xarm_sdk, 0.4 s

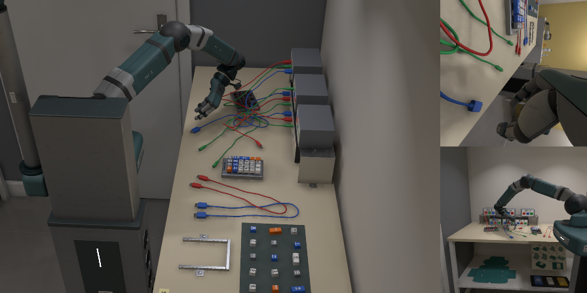R 411 -250 80, -7 72 -69, -100 -10 0, 20, tips 15 22 124, 15 71 125, 7 43 74. Base. Camera -1254 -426 1184, 80 5 -60, 6 -100 0
arm.set_servo_cartesian([410.8, -249.6, 79.9, 179.8, 46.5, -84.6])
arm.set_gripper_position(176)
arm.move_thumb(15.3, 22.3, 124.2)
arm.move_index(15.3, 71.0, 125.0)
arm.move_middle(6.6, 43.2, 74.3)
base.move(0.0, 0.0, 0.0)

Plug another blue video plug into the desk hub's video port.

arm.set_servo_cartesian([412.5, -249.6, 61.7, 179.8, 46.5, -84.6])
arm.move_thumb(15.3, 21.8, 124.4)
arm.move_index(15.2, 71.1, 125.0)
arm.move_middle(6.5, 43.2, 74.6)
